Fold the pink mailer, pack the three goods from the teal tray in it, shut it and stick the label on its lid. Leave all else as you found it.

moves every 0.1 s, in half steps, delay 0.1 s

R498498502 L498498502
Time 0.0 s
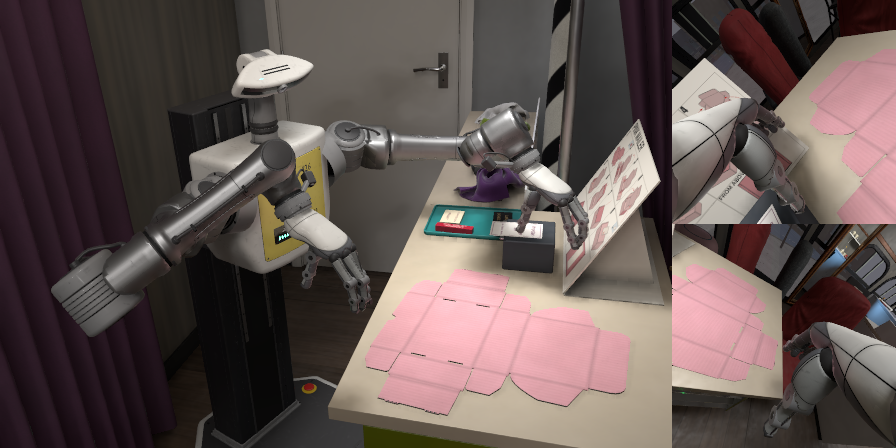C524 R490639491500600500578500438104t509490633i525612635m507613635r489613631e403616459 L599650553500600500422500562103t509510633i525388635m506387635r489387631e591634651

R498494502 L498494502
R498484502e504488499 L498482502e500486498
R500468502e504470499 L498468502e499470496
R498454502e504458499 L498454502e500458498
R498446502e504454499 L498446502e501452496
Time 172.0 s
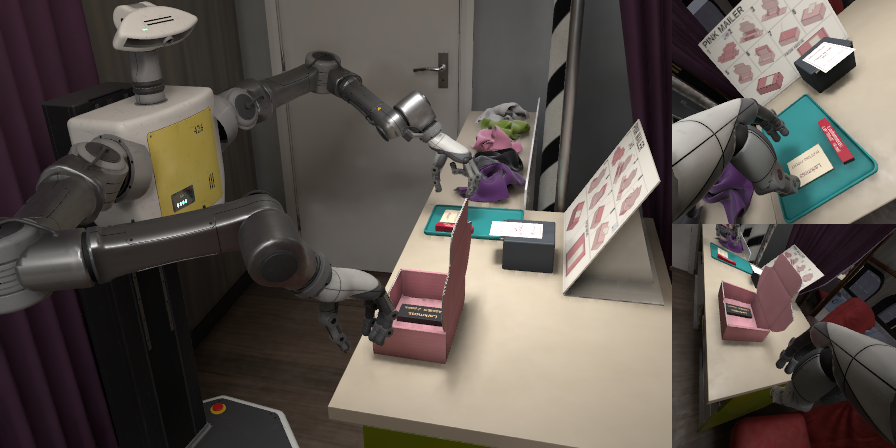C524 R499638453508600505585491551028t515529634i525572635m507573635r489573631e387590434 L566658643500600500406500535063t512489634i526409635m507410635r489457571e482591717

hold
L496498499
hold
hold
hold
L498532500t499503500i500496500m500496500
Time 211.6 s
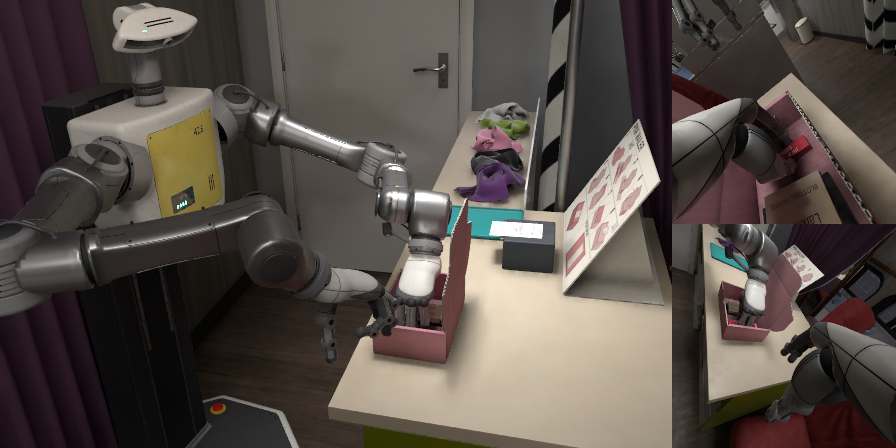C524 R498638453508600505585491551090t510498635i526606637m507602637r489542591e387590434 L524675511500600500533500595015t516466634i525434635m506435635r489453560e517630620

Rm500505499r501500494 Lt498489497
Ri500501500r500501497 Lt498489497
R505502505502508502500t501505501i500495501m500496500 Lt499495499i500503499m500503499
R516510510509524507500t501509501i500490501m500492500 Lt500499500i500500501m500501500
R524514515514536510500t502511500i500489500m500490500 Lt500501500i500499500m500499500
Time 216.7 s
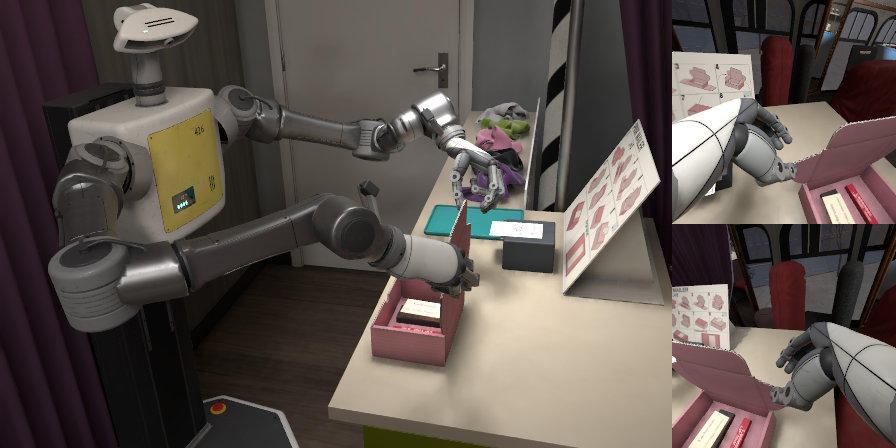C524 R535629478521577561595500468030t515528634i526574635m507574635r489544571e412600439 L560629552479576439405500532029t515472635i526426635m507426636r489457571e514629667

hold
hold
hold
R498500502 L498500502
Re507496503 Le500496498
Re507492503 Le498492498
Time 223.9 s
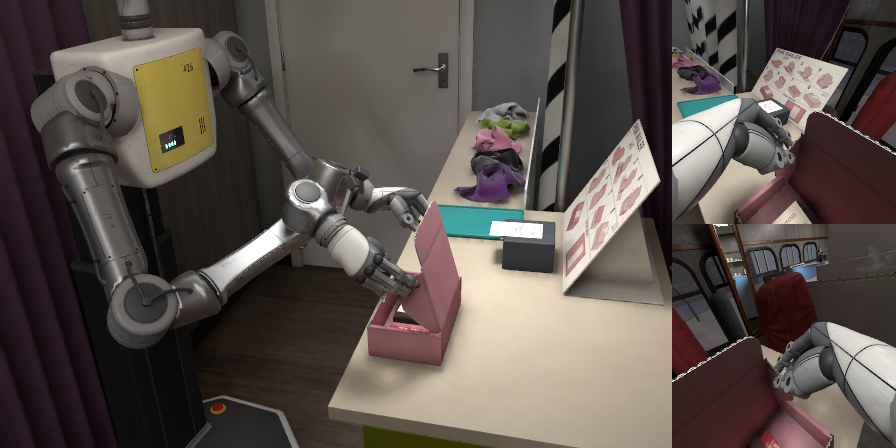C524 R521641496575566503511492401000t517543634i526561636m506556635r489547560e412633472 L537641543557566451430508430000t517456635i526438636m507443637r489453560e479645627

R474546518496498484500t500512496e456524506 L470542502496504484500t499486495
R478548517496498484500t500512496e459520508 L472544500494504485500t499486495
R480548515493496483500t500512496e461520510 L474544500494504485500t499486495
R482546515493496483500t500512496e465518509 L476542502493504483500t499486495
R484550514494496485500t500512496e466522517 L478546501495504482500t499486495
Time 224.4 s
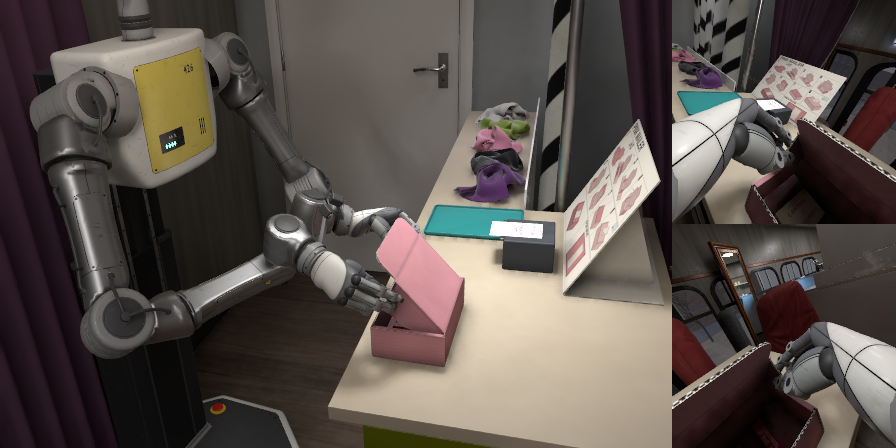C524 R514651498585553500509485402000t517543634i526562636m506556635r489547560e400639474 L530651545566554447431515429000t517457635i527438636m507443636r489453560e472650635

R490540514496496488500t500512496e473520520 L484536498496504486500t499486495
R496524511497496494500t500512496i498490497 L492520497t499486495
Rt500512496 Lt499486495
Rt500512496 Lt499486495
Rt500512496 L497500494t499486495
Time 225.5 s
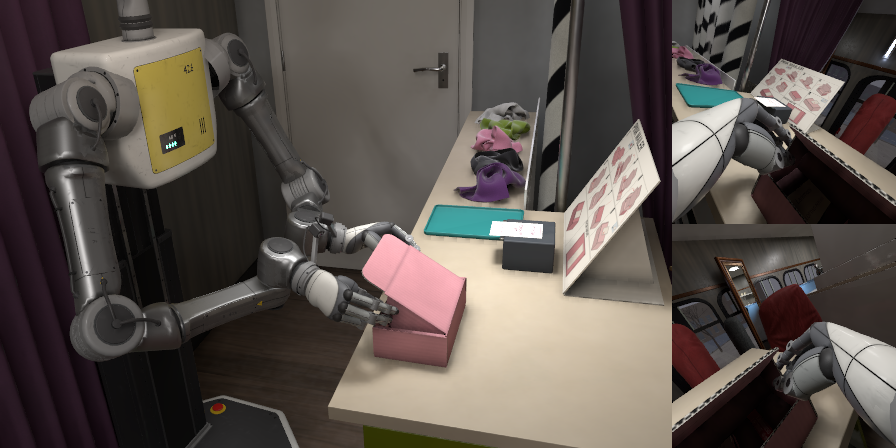C524 R512657499589546499509482402004t517542634i527566637m506558635r489547560e394643477 L528657545569547445432519430004t517458635i527434637m507441637r489453560e469651639

Rt499495500i499502499m500505500 Lt499505500i499497499m500496499
R501500504t499492500i499505499m500511500r500498505 Lt499508500i499495499m499490499r500502505
Rt498490500i499508499m500515500 Lt498510499i499492498m499486498
Rt499491500i499509499m500512500r500499506 Lt498510499i499490498m499489499r500501506
Ri500505499m500505500r500499506 Lt499507500i500495500m500495500r500501506
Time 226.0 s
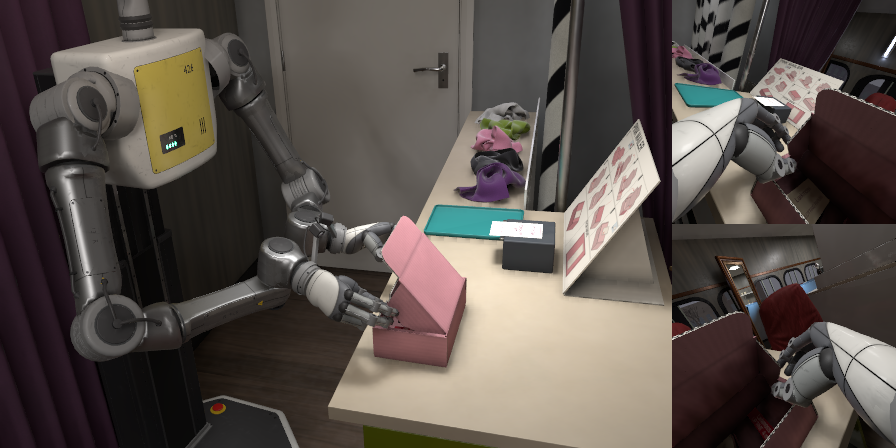C524 R512657500588547500509482402025t515532635i525574635m506572635r489545565e394643477 L528657545569547445431519430023t516467634i526427635m507428635r489455565e469651638

Ri500501500 Li500500501
Ri500497501m500499501r500499503 Li500503501r500501503
Rt500499500 Li500503500m500501500r500501502
Ri500497500m501499500r500499501
hold
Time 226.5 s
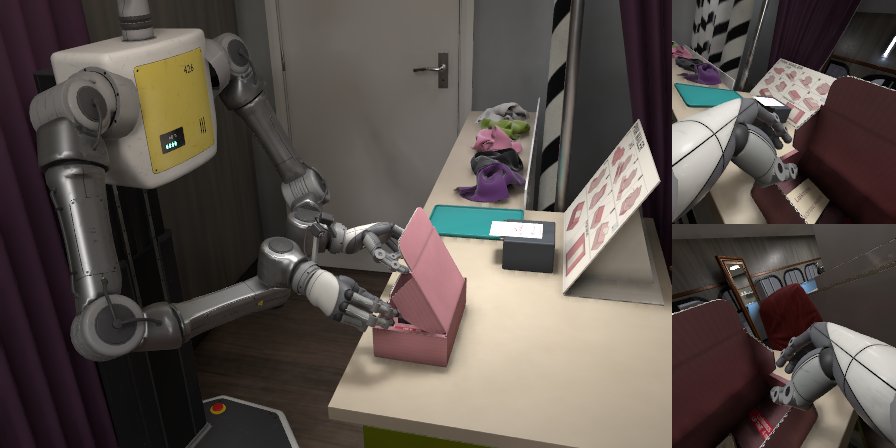C524 R512657500588547500510482402030t515528634i525574636m507574636r489544571e394643477 L528657544569547445431519430030t515473634i526426635m507426635r489457571e469651638

R494496501 L495496505
R484490500 L488490512
R472484502 L477482520
R462478502 L466476527e464516515
R454470507496496503500 L466474531508504499500e465514525
R449458513491486505500 L477474534520514497500
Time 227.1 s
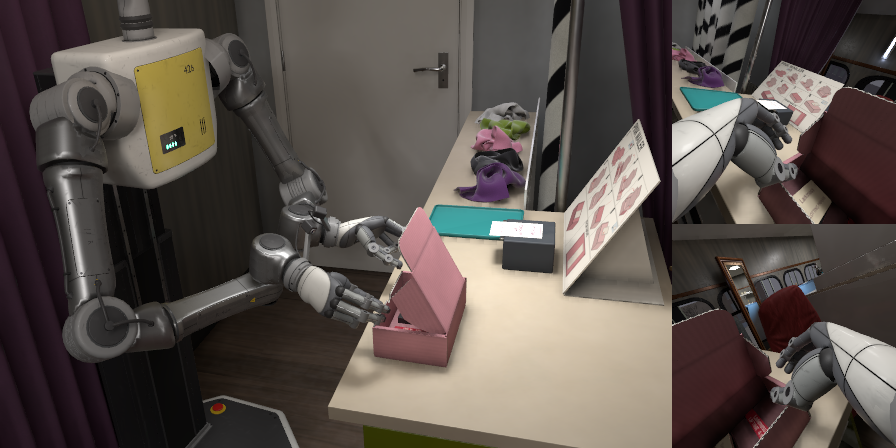C524 R507654500588547500510482402030t515528634i525574635m507574635r489543571e390643476 L524654548569548445431519430030t515473634i526426635m507426635r489457571e466653641

R455448521481474509500e474464449 L493478533534524497500
R468444529475464512500e488448435 L508484529542530496500
R477442534470458515500e500438431 L516486524546532495500
R477440538470456517500e504432433 L517488522548534497500
R487440536470454517500e517426437 L515488522548534497500
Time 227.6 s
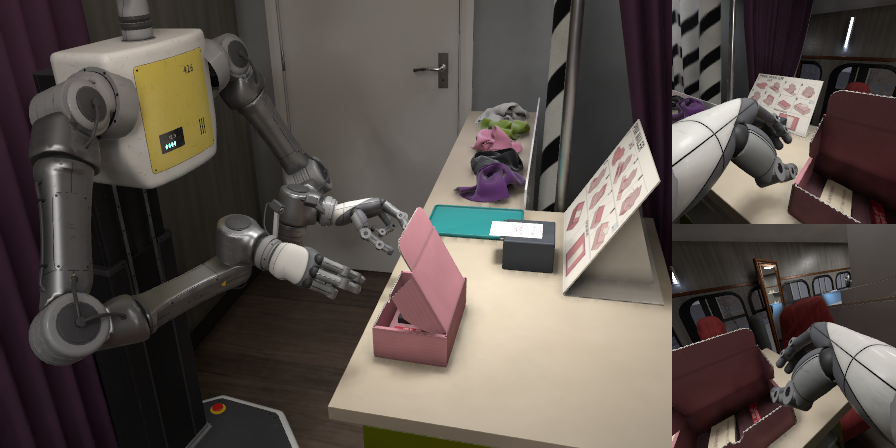C524 R497642506582556512534468412030t515528634i525573635m507574635r489543571e385633463 L522649555559562448420539455030t515473634i526426635m507426635r489457571e472648654

R507440533470454515500e534420440 L513486522548534497500
R531442530470454515500e552412444 L513486522548532497500
R550444527468454515500e567404450 L515488522548534497500
R560446524468454515500e574396455 L515488522548534497500
R562446523469454513500e576390465 L515488520548534497500
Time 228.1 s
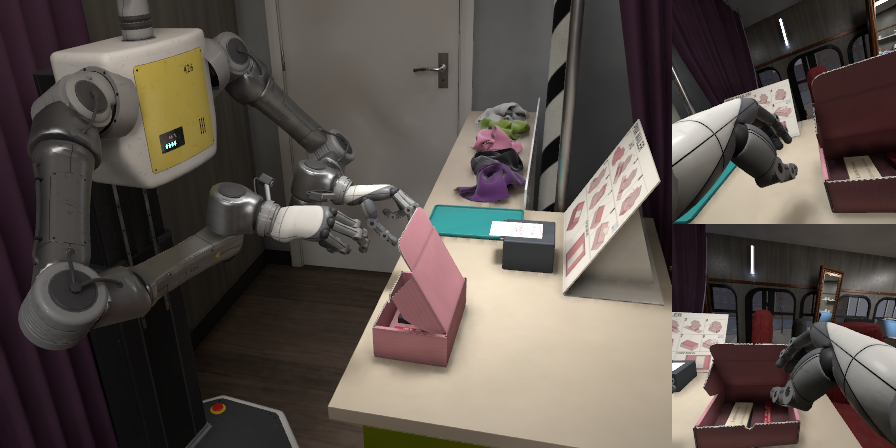C524 R500628514566572524569454444030t515528634i525573635m507574635r489543571e395613448 L526647561547580464414551501030t515473634i526426635m507426635r489457571e488634666

R547454519477464509500 L520490513542538498500
R522472509489482506500 L533492503530546500500
L546496493520552501500e546404550
L557498486510556503500e541402545
L564500481505558505500
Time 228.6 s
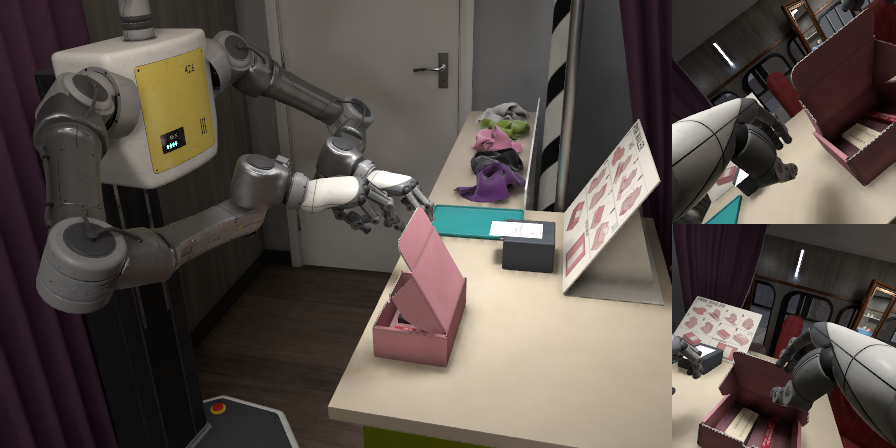C524 R509620518554580526583453471030t515528634i525573635m507574635r489543571e406596443 L533646563539589476426545549030t515473634i526426635m507426635r489457571e501613676

L566500480503558508500
L568498480503560508500
L566498478503560508500
L562504465501558506500
L554512442499556504500
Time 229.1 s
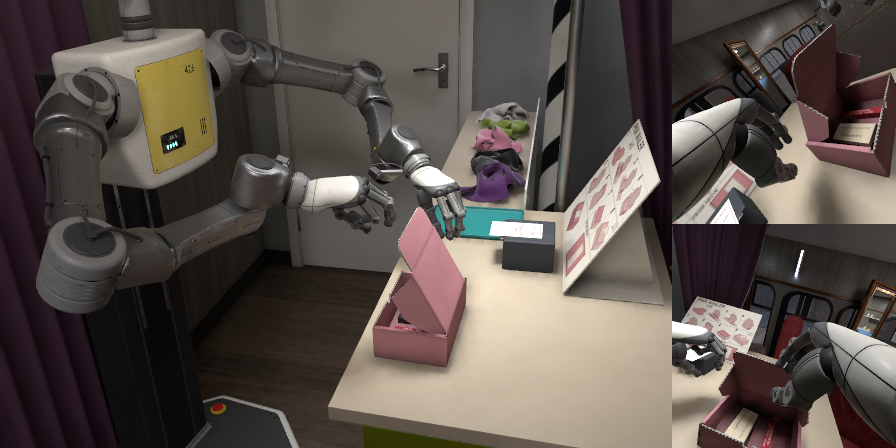C524 R510620518554580526583453470030t515528634i525573635m507574635r489543571e406596443 L549647558519592466459539583030t515473634i526426635m507426635r489457571e511590679

L543524421496554503500
L534532404496550501500e541492354
L525538397496546501500
L515542399496542501500
L502540405496532499500
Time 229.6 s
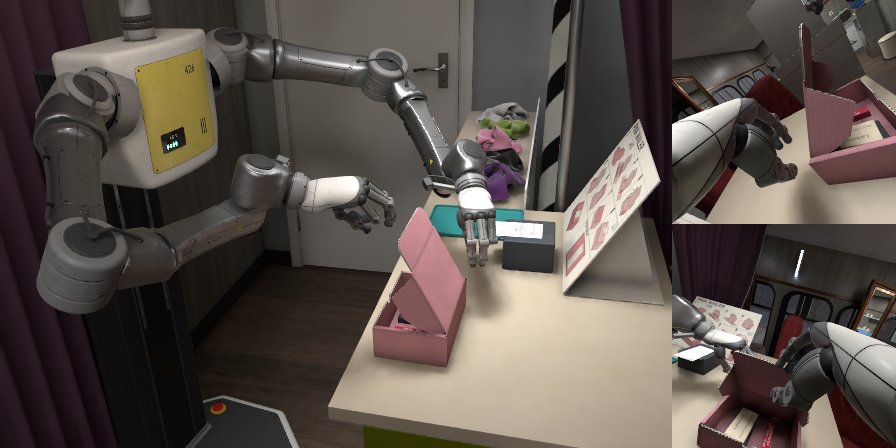C524 R510620518554580526583453470030t515528634i525573635m507574635r489543571e406596443 L560655537499591460501540591030t515473634i526426635m507426635r489457571e523583648

L484540415498520498500
L471544423500512498500
L467546428500508500500
L472536446500504500500
L484516474
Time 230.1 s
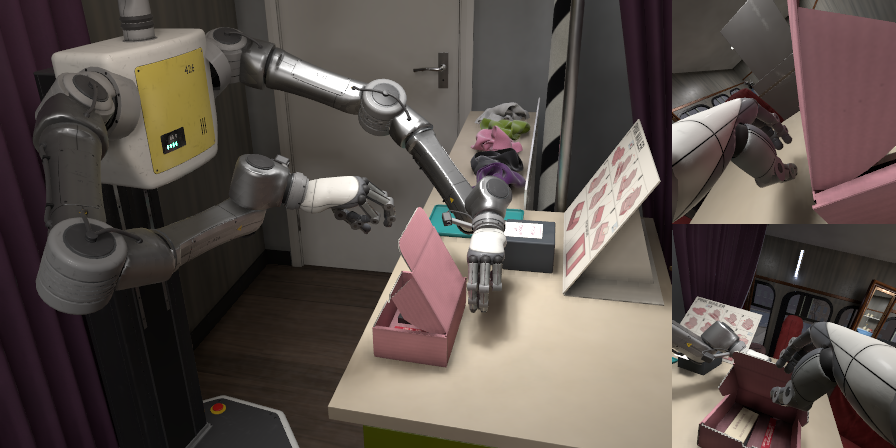C524 R509620518554580526583453470030t515528634i525573635m507574635r489543571e406596443 L556667514491591459519542589030t515473634i526426635m507426635r489457571e517595616

hold
hold
hold
L496498503
hold
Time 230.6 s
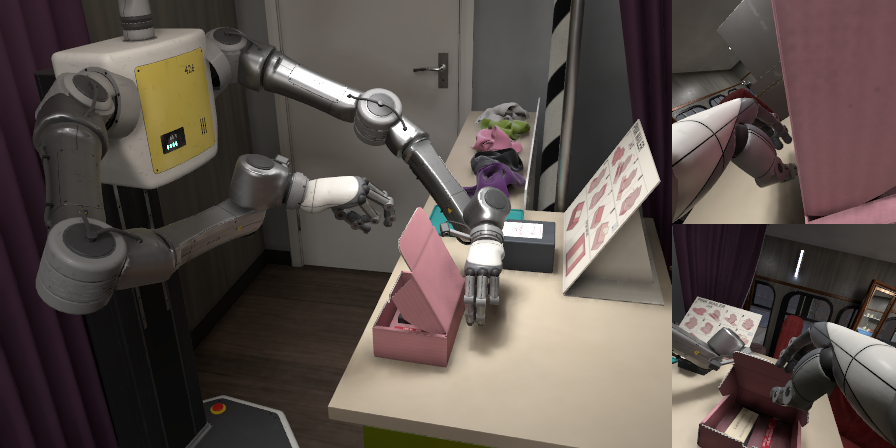C524 R509620518554580526583453470030t515528634i525573635m507574635r489543571e406596443 L555669510491591459519542589030t515473634i526426635m507426635r489457571e515597612

hold
L496498503
hold
hold
R514492498501500504500 L497498505
R529486494503500510500
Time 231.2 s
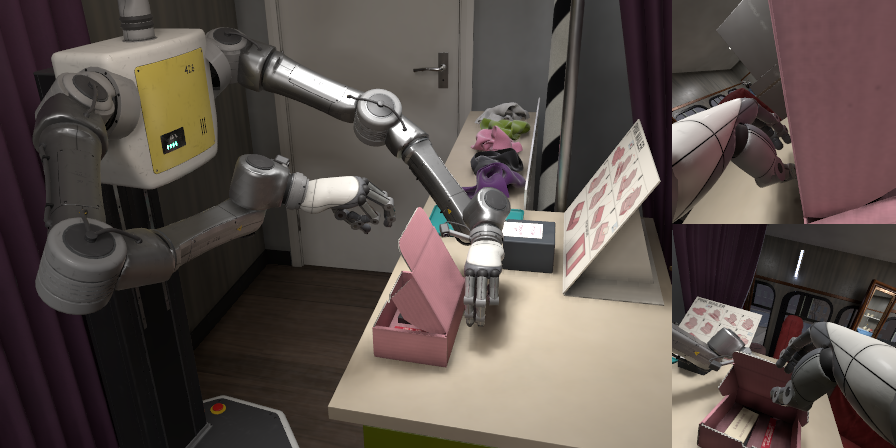C524 R510620518554580526583454470030t515528634i525573635m507574635r489543571e406596443 L554669510491591459519542589030t515473634i526426635m507426635r489457571e515598612

R538482494504498512500
R538480494504498512500
R537480493504500512500
R533482491504500512500e533456501
R519486495e520472501
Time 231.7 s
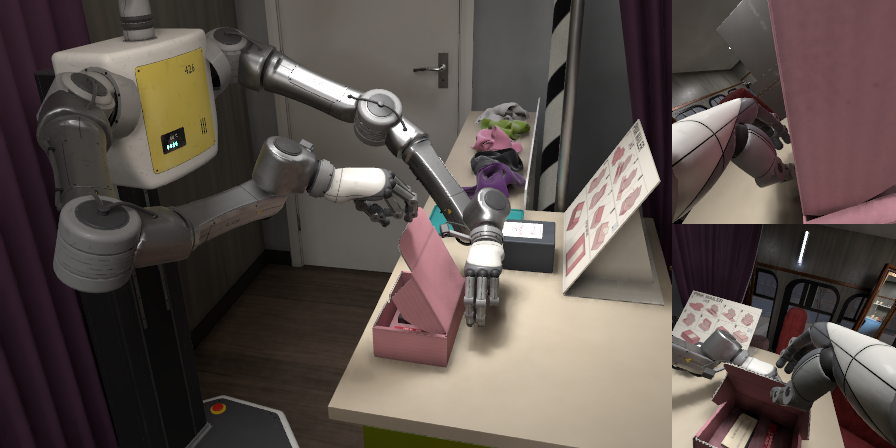C524 R519617515545584529588464469030t515528634i525573635m507574635r489543571e413587443 L555669510491591459519542589030t515473634i526426635m507426635r489457571e515598612

R506492499e508490501
hold
hold
R505512507t501504500i500497500m500496500 L491498505
R512524512t501505500i500496500m500495500 L485498506
R514530514t501505500i500495500m500495500 L481498509
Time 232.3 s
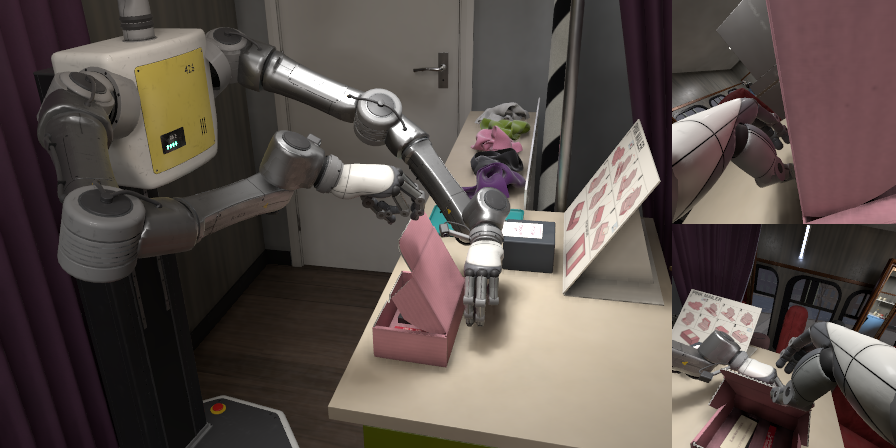C524 R522616515543585530589465469028t515528634i525573635m507573635r489543571e416584443 L554669510491591459519542589030t515473634i526426635m507426635r489457571e516597613

R514530512t501505500i500495500m500495500 L481498511
R512530512t501504500i500495500m500495500 L483498511
R512526512t501504500i500495500m500495500 L483498507
R507514509t501504500i500495500m500495500 L489498506
Rt501504500i500495500m500495500
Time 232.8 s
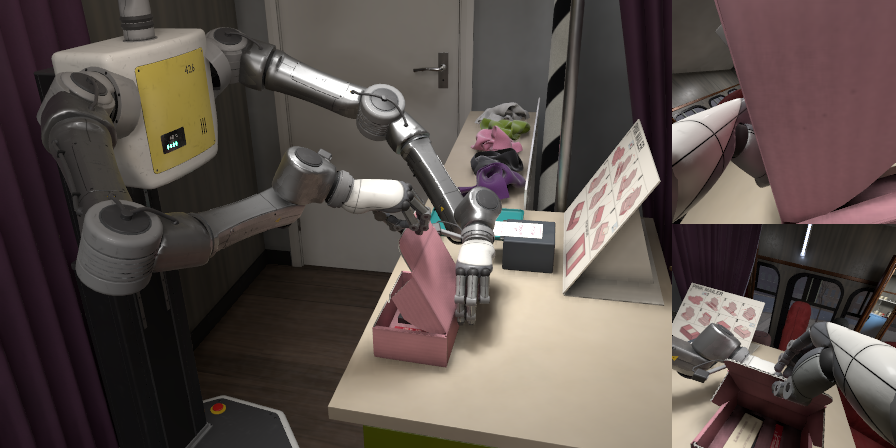C524 R526624518543585530589465470012t516536634i525565635m507564635r489543571e419592447 L550669512491591459519542589030t515473634i526426635m507426635r489457571e517596618

Rt501504500i500495500m500494500
R496498503t501504500i500495500m500494500
Rt501504500i500495500 Lt500499500
Rt500504498i500498499m499497498
Rt501512495i499496497m499494496r500501497
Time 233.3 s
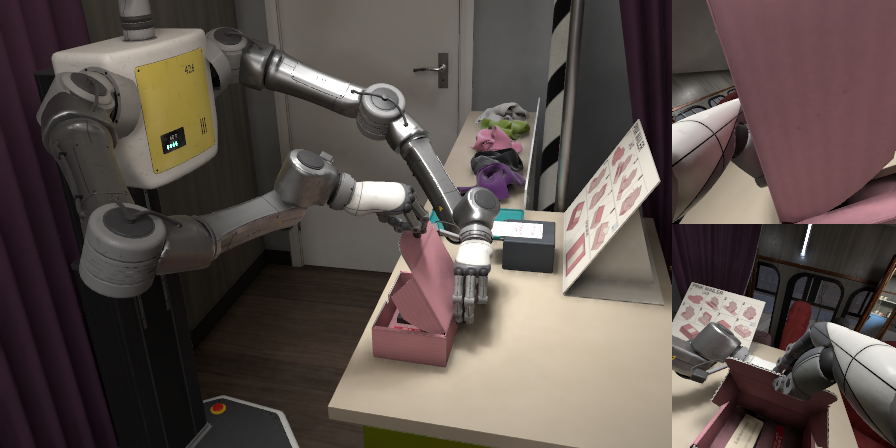C524 R526625518543585530589465469001t517541635i526557636m508558636r489543571e420592447 L550669512491591459519542589030t515473634i526426635m507426635r489457571e517596618

Rt502520492i498493496m499490494r500500497
Rt502521492i498492497r500500497
Rt502519492r500500497
Rt502519493i498492497m498490495r500500497
Rt502519493r500500497
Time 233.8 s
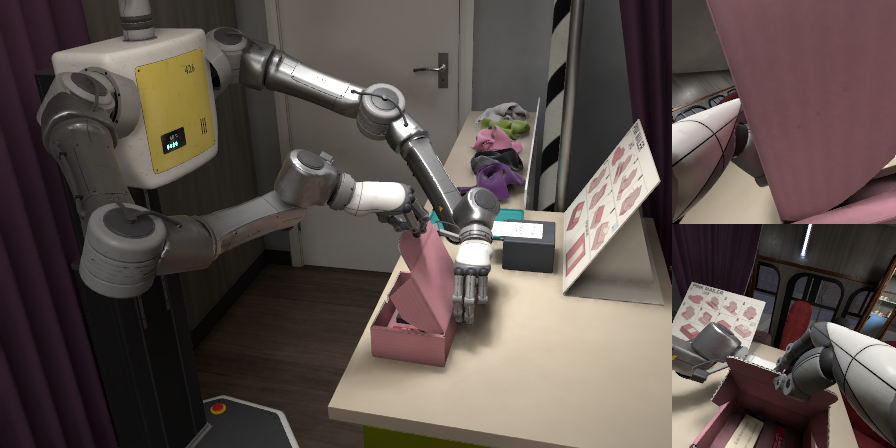C524 R526625518543585530589465470000t517543634i525556635m508557635r489544567e420593447 L550669512491591459519542589029t515472634i526426635m507426635r489457571e517596618

Rt501519493r500501497
Rt501519492r500501497
R496500501t501519492r500501497
R486506504t501519492
R475514508t501519492r500501498e492508499
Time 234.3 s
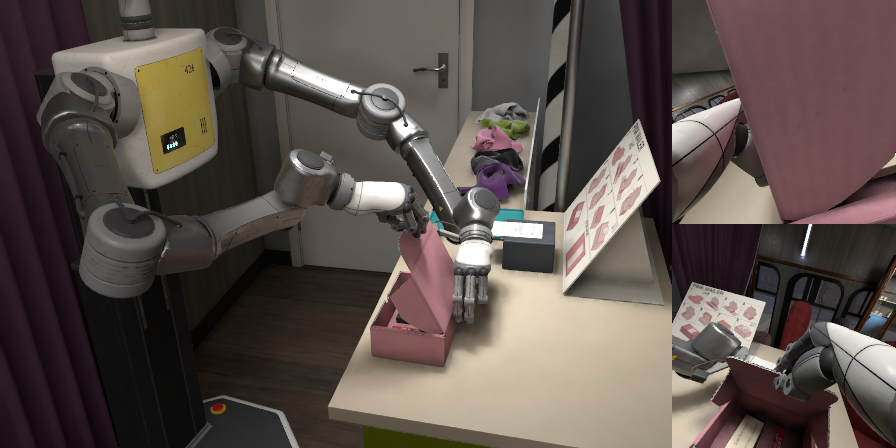C524 R526625518544585530589465470000t517543634i525557635m507557635r489545562e419593447 L550669512491591459519542589029t515472634i526426635m507426635r489457571e517596618

R469520511497500496500t501519492r500502499
R467524511497500490500t501519492m499489494
R467528511494500485500t501519492
R469528509493502479500t501519493
R471530508493502477500t501519492i498493497
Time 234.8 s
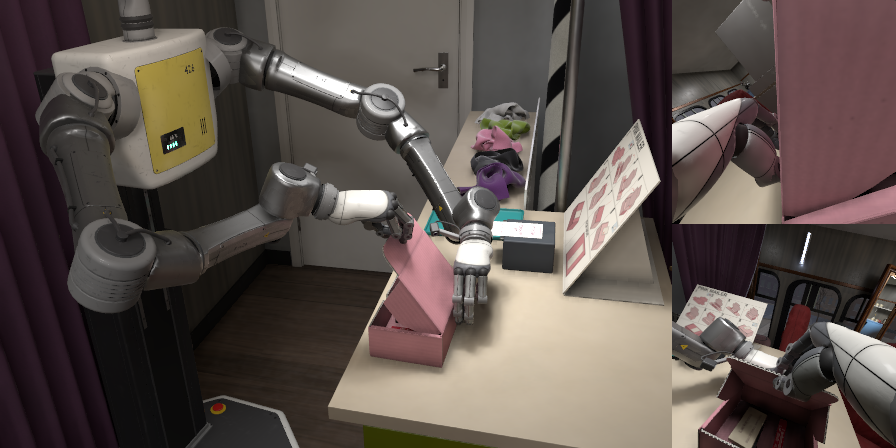C524 R519630520549583528586458471000t517542634i525556635m507557635r489547560e414600447 L550669512491591459519542589029t515472634i526426635m507426635r489457571e517596618

R473530510493500479500t501519492e464554515
R483522507t501519492
R492512503499500496500t501519492m499490495
Rt500519492
Rt500520492
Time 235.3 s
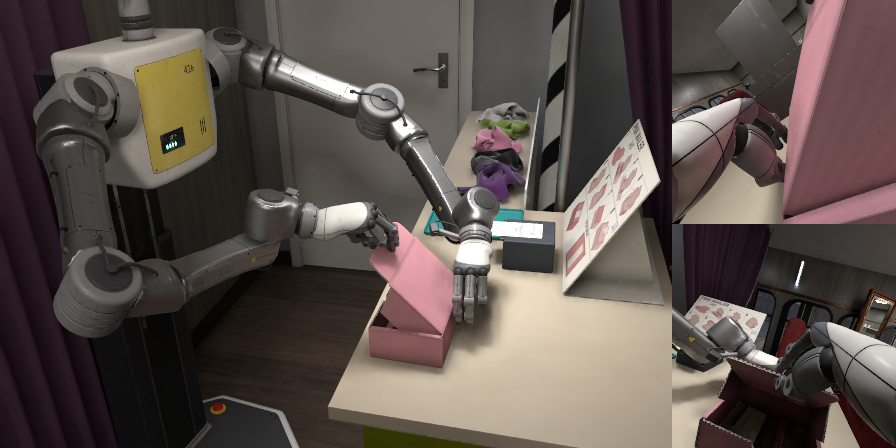C524 R514634522561576524579445473000t517542634i525556635m507557635r489547560e406610450 L550669512491591459519542589029t515472634i526426635m507426635r489457571e517596618

R500504500500500498500t500520492 L496498501
R492510501496502488500t500520492 L490498501
R482516503493502479500t500520492 L486498500
R481522505489502467500t500519492e458560528 L488498502500502500500
R485526506486502460500t500519492e457564535 L492498501
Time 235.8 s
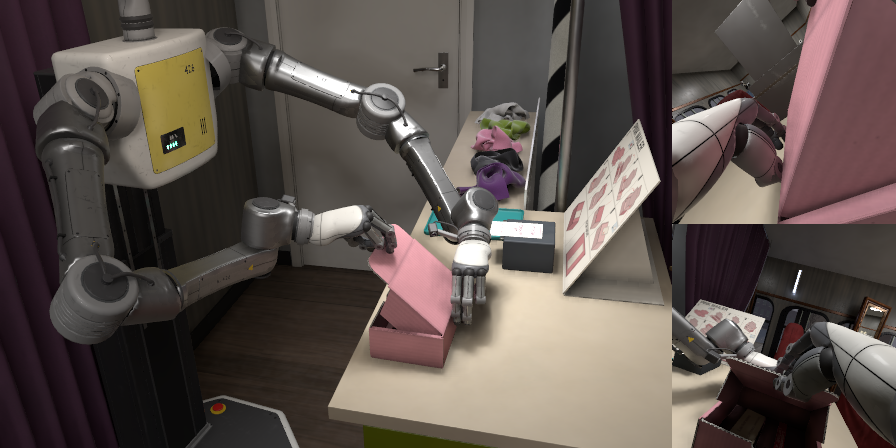C524 R513635522567571521574438474000t517542634i525556635m507557635r489547560e402615452 L549669512491591459519542589029t515472634i526426635m507426635r489457571e518596619

R488528504483500456500t500519492e465558535 Lt500501500
R494530503483500456500t499518493e476546532
R500528502484500458500t499518493e496532527
R504526499484500458500t499517494e513520522
R510526499483500456500t502518493i498491496e529514520
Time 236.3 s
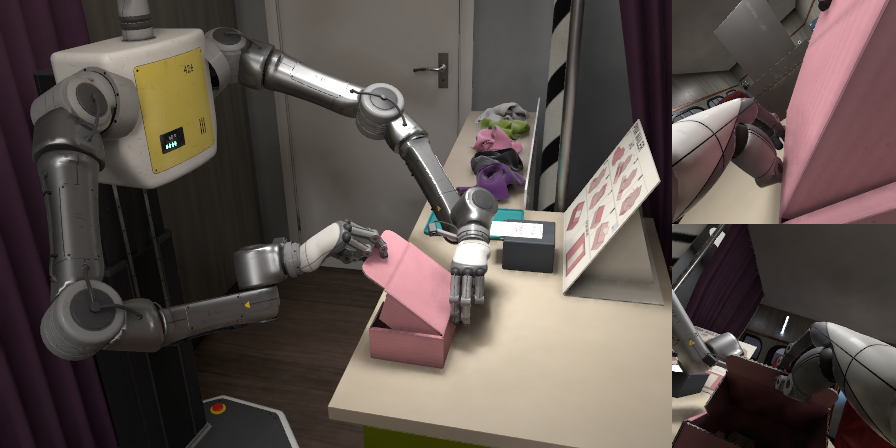C524 R510639523589544513545412484000t518544633i525558635m507557635r489547560e394628459 L548669512491591459520542588030t515473634i525426635m507426635r489457571e517596618

R516526498486500460500t501517493i498490496 Lt500499500i501500501
R516520498490498475500t501516494
Rt501514494
R512508498t501512495 Li502501500
Rt500512495
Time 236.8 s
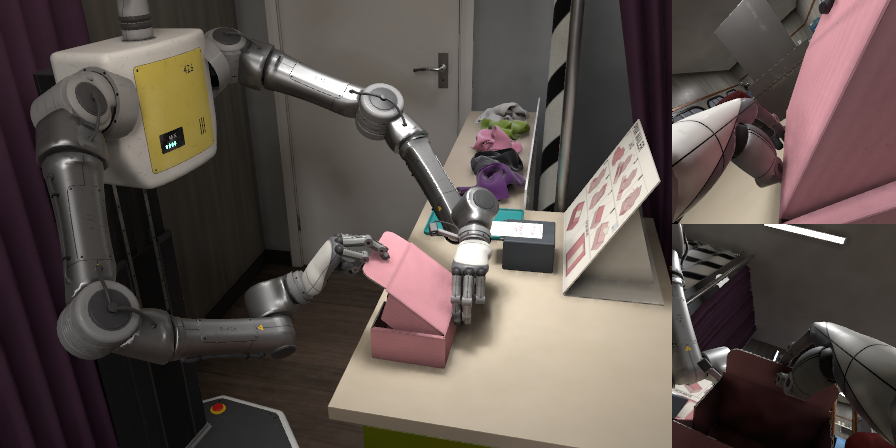C524 R511641522598518510518402494000t519549631i526562636m507560636r489547561e399630462 L549669512491591459520542588030t515473634i525426636m507426635r489457571e517596618

R512508498500500500500t501516493i497484494m499485493
R514508498497500494500t502520491i496482493m499483492 Lt500498499i502501499
R514506496494498487500t502521490i496481492m498483491
R515506494493498481500t502521490
R517504491493498479500t502521490
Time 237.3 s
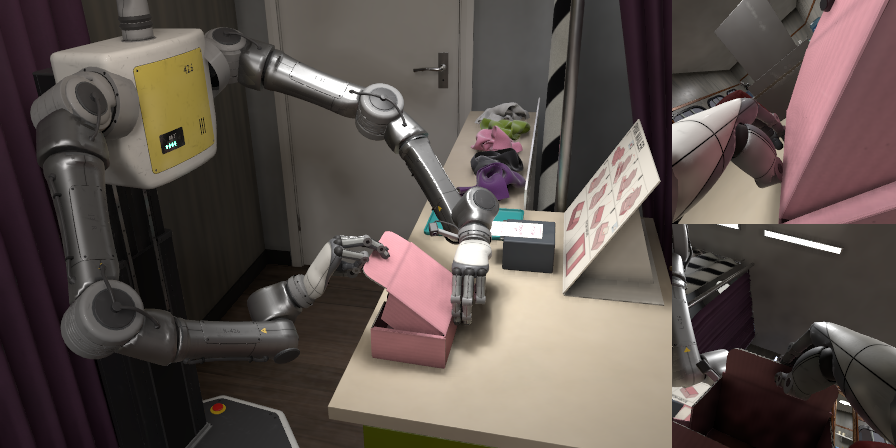C524 R511641522599511511511401497000t519550631i525563636m507560636r489547561e400630463 L549669512491591459520542589028t515472634i525427635m507426635r489457571e517596618

R515506494493498479500t502520490m500483491
R515506494493500479500t502520490
R517506493493500481500t502520490 Lt500501501
R517506493493500481500t502520490
R513506494496500488500t502520490
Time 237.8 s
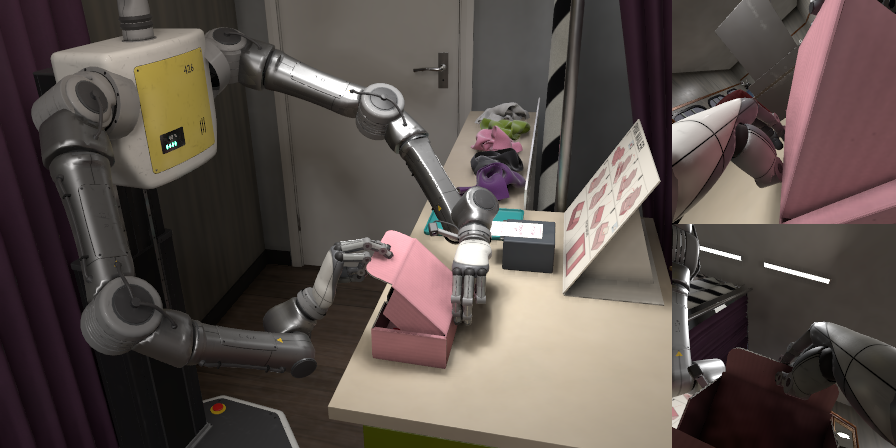C524 R513640521599492511492400504000t519550631i525563637m503560636r489547561e406631466 L549669512491591459519542589029t515472634i525427635m507426635r489457571e517596618

Rt502520490
Rt502519490
Rt502519490
Rt501519491
Rt501519491 Li502500500
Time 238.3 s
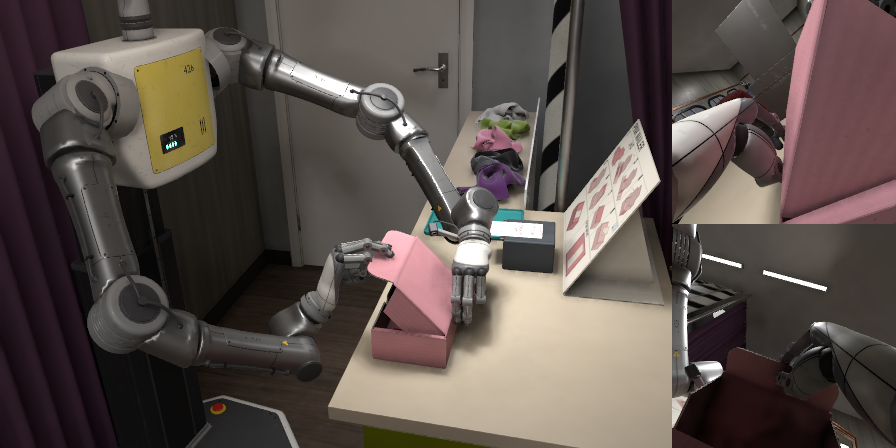C524 R513640521599488511488401505000t519550631i525563637m503560636r489547561e408631467 L549669512491591459519542589030t515473634i525426635m507426635r489457571e517596618

R509510495t501519491
R511514494500498502500t502520490
R513516492t501519490
R513516492500498502500t501519490
R515518492t501519490
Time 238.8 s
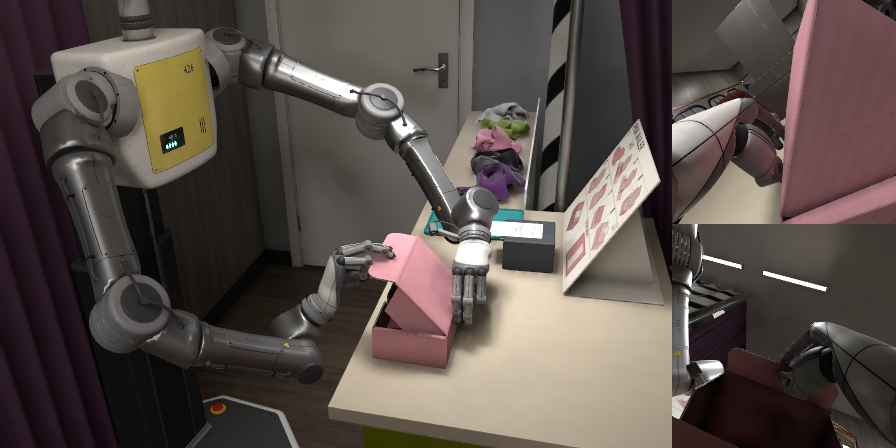C524 R514642520599488512487401505000t519551631i525563637m502561637r489547560e409631468 L549669512491591459519542589030t515472634i525426635m507426635r489457571e517596618

R515516492t502520490 Lt500500499
R513514492t502521490
R513514494t502523489i498483493 Li503501500
Rt503524488i498484494 Li503501501
Rt502524488i497483493 Lt500498500i501501500m500501500
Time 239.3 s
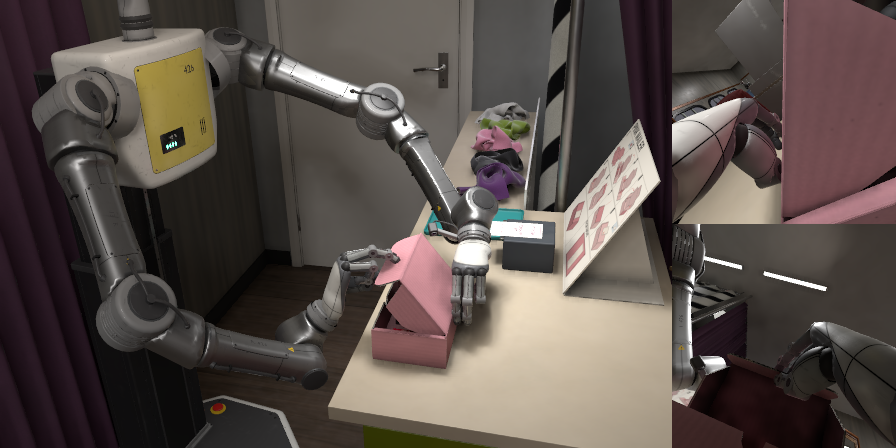C524 R516644520598487513486401505000t518547633i526561636m502564637r489547560e411632469 L549669512491591459519542589029t515472634i526426635m507426635r489457571e518596618

Rt502524488 Lt500494499i499503499m500503499r500500497
Rt502524488 Lt500494499
Rt502520491i497486495m503482492 Lt500497500i500501500m500501500r500500497
R506510497503498504500t501508497i499495498m502493497 Lt499500500r500500497
R504510499t500499500i499500500m499500500 Li501501500m500499501r500499498
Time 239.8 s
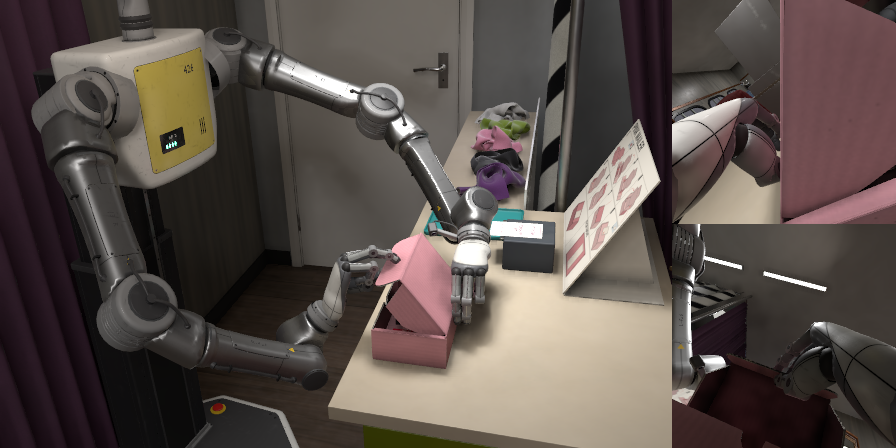C524 R516644519598487512486401505000t518546633i527561636m504564637r489547560e411632470 L548669512491591459519542589024t516468633i524427635m507429635r489457568e518596618

R504506501501498506500i499501500m498500500 Lt499501500
R502502502501498508500t500499500m498499500 Li501500500m500499500
R500502502503500510500i500500499m499499499 Lt499502501r500500501
R500506502503500510500t500498500i500501499m499500499 Lm500499500r500500502
R502510500501500510500t499493500i500505499m501502498r500499503
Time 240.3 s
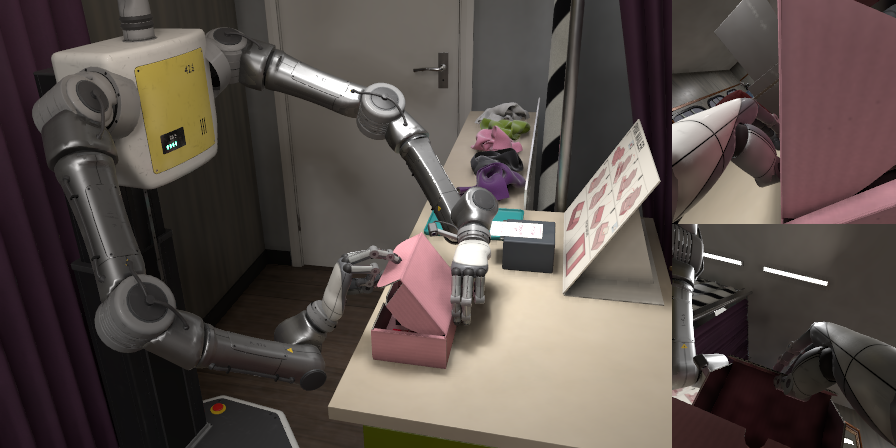C524 R516645520599491513491400503007t518545633i526565636m502570638r489547560e410632469 L548669512491591459520542589027t515471634i524427635m507428635r489456567e518596619

R504510497502500512500t498488501i500508499m502503497r500499505 Lr500500502
R506510499504500512500t498488501i499508498m504502496r500499506 L494500501
R508510499503500510500m504499497r500499506
R508510499503500510500t499496501m504495498r500498505
R508512499504500512500i499499500m503492498r500498504 Lr500501501
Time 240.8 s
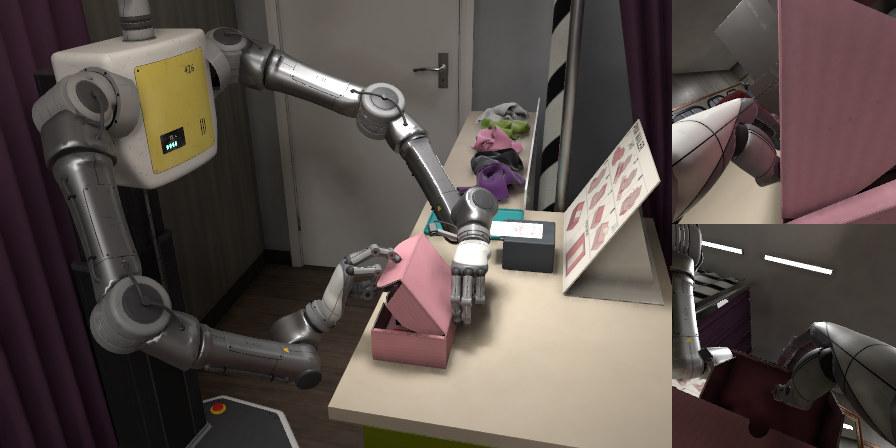C524 R517648519599499513498400501032t515531634i526576634m506581635r489545568e409632468 L548669512491591459520542589028t515471634i524427635m507427635r489456569e518596619

R508512501504500512500t500499500i499498500m501489498
R510512501502498512500i499497500m500486498
R512512500502498514500i500497501m499484498
R512512500504500514500i501498501m498482497
Rm498482496
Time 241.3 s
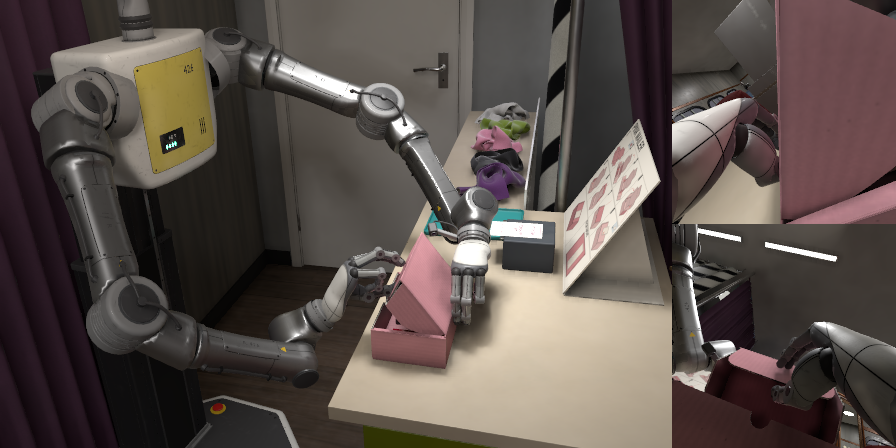C524 R518650519599506514507400498030t515530634i525573635m510578635r489543571e408631467 L548669512491591459520542589028t515471634i524427635m507427635r489457570e518596618

Rm498488497
Rm499494499
Rm499498500
Rt500498500i500501500m499502501 Lt500501500
R492492503501500504500t499495500i500505500m499508502 Li501499500m500499500
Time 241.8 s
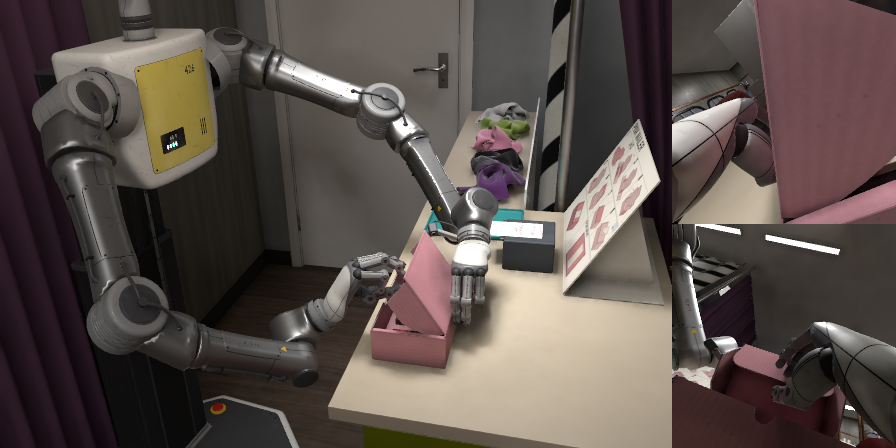C524 R519651519599509513509400497023t515529634i526573635m507565632r489543571e408631467 L548669512491591459520542589028t515471634i524427635m507427635r489457570e518596619

R485486506501500506500t499492500i500508500m499514502 Lt500503500i501498500m500497500r500500501
R479482507501500508500t498490500i500510500m499517502 Lt499503500i501497500m500497500
R477482507503500508500t498489500i500510500m499519501 Li501497500
R477480507503500510500t499491500i500508500m500517500 Lt500502500i501496500m500499500
R477480509504500512500t499495500m500511499 Lt500502500
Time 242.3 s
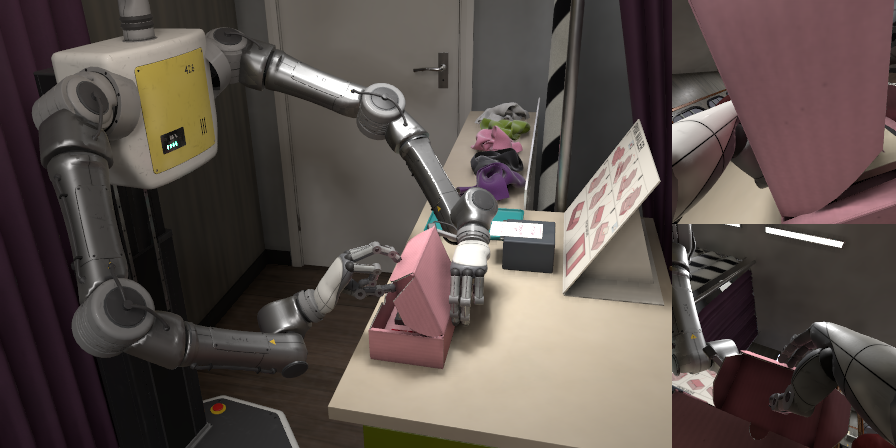C524 R515648520598515513515401495055t513516634i526586635m506590635r489543571e403630464 L548669512491591459520542588034t514474634i525425635m507424635r489457571e518596619

R469474513498506514500 Lt500501500
R458468520492514517500m500501500
R453462523489518520500m501495501 Li500501500
R453460523489518524500m501492501
R472444514493514533500e468510505
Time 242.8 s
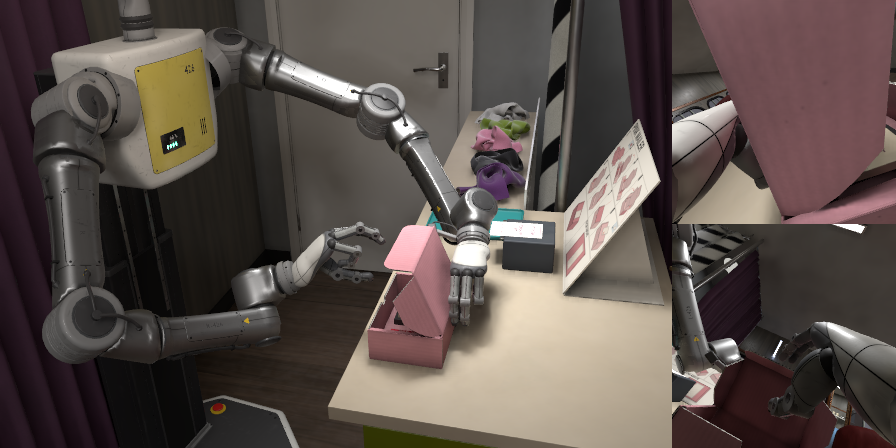C524 R506641524595531502531405497063t512513634i526589635m507594635r489543571e392632462 L548669512491591459520542588036t514476634i526423635m507424635r489457571e518596619

R495428507497510547500m500496500e505492493
R517420504498504557500e553466478
R529426502501500563500e598436465
R538452498501498564500e620414462
R544478496500500567500e623404468
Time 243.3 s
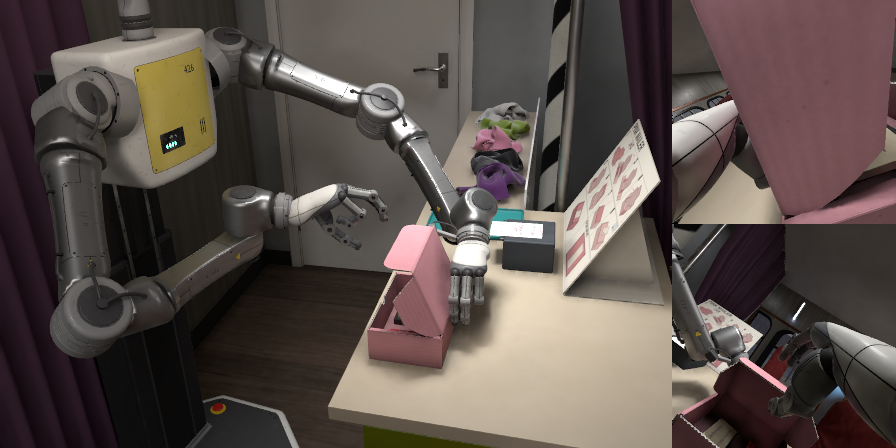C524 R507625524570571498571430497060t512513634i526589635m507589635r489543571e398626459 L548670512491591459520542588036t514476634i526423635m507424635r489457571e517596618

R547492493500500567500e620396480
R549494491500502567500e614392489
R551494488502502566500e605392501
R549496491503500562500e595402512
R530494496502500542500
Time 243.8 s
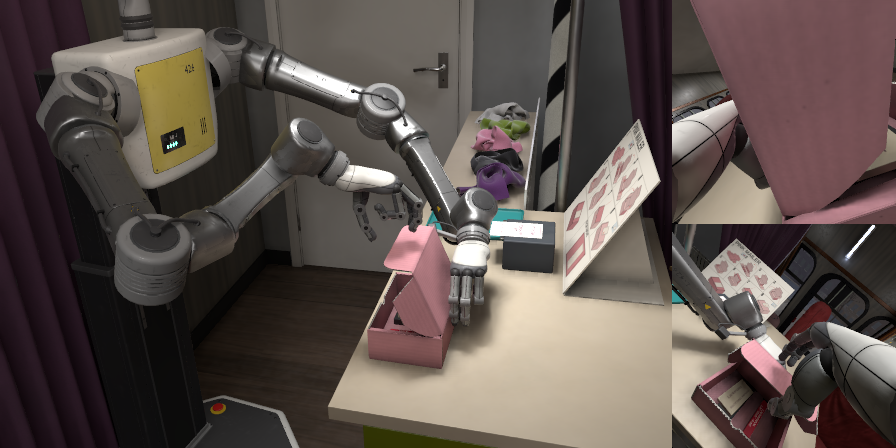C524 R518626522518598499598482496060t512513634i526589635m507589635r489543571e427600454 L548669512491591459520542588036t514476634i526423635m507424635r489457571e518596619

hold
R496496501
hold
hold
hold
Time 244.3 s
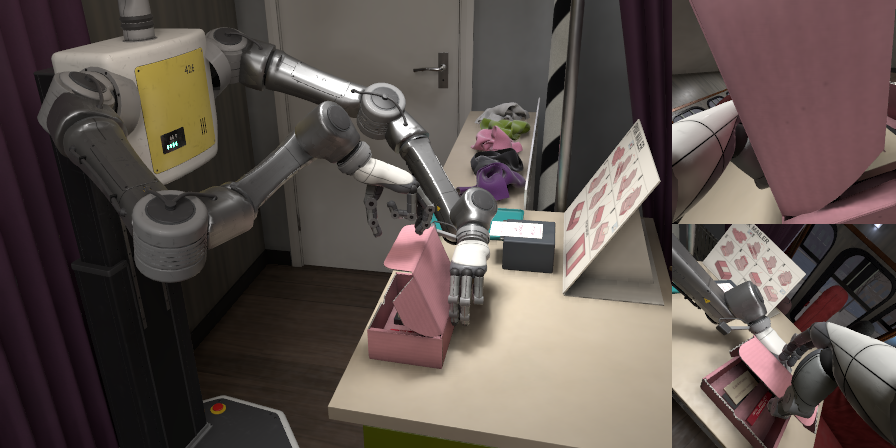C524 R520625521506600500600494496060t512513634i526589635m507589635r489543571e434592456 L548669512491591459520542588036t514476634i526423635m507424635r489457571e518596619

R500500502
R500500502 L498498502
L498498502
hold
hold
R506500469499482504500t500501500i500499500m500498500 L513486508500498500500t500501500i500498500m500498500
